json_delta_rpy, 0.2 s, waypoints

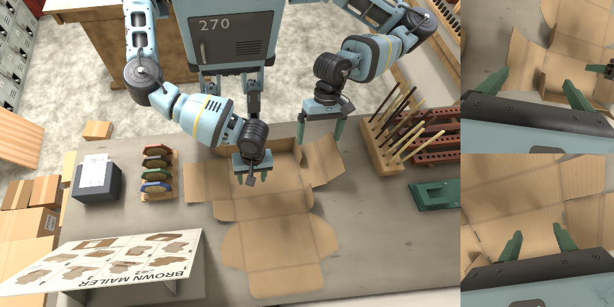R 526 25 64, 14 1 -99, 5 -100 0, 60. L 448 232 151, 45 -4 -89, 6 -100 7, 105. Base. Camera 838 -39 840, -47 0 -89, 8 100 -4

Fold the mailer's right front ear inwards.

{"right": {"position": {"x": -19.2, "y": -17.7, "z": 35.0}, "rotation": {"roll": 2.0, "pitch": 0.9, "yaw": -9.0}, "grip": 0.22}, "left": {"position": {"x": 17.5, "y": -31.9, "z": -5.2}, "rotation": {"roll": 2.6, "pitch": 9.3, "yaw": -0.3}}, "base": {"forward": -0.2, "left": -0.2, "turn_left": 0.0}}
